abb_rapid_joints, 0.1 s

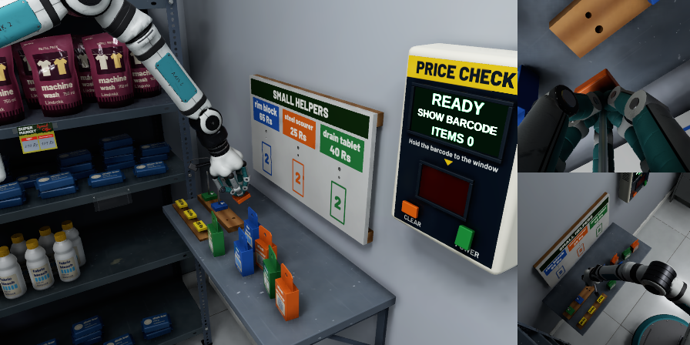R joints 2 61 86 0 12 6, 732 -22 123, 36 -1 -93, 92 -14 36, 0, tips 0 -9 145, 8 -3 147, 4 5 147, -4 5 146, -8 -2 147. Torso joints 893. Base. Camera 119 -956 663, 54 74 -40, 80 -60 -3
MoveAbsJ [1.9,60.9,86.2,-0.1,11.6,6.3], vmax, fine, tool0;
g_MoveTo 0.0;
Set_thumb [0.0,-8.8,145.4];
Set_index [7.5,-2.6,146.7];
Set_middle [4.4,5.1,146.8];
Set_ring [-4.1,5.2,146.3];
Set_little [-7.6,-2.2,146.7];
Set_torso [892.9];
Set_base [0.0,0.0,0.0];

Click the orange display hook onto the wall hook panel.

MoveAbsJ [3.2,58.2,92.1,-2.6,0.0,7.9], vmax, fine, tool0;
g_MoveTo 30.3;
Set_thumb [0.0,15.5,127.0];
Set_index [-24.7,7.9,116.8];
Set_middle [-15.7,-21.9,117.7];
Set_ring [15.8,-20.9,117.3];
Set_little [26.2,4.4,116.7];
